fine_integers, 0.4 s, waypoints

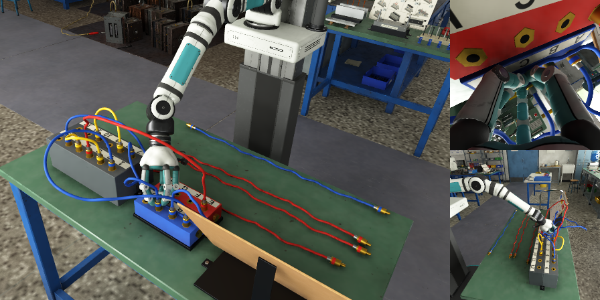R 879 190 77, 50 41 -76, 69 34 64, 7, tips 0 -4 139, 10 -2 144, 14 8 142, -12 8 144, -9 -2 144. Base. Camera 1442 744 798, -70 -44 -57, -57 82 6
87857,18964,7652,13924,23608,9432,718,0,-354,13884,1016,-194,14416,1446,751,14245,-1248,820,14413,-943,-184,14433,0,0,0

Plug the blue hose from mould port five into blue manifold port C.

87961,19007,7715,13914,23577,9452,539,0,-1874,14498,1412,-419,14420,1347,1126,14442,-1153,1200,14409,-1443,-507,14436,-14,-1,1
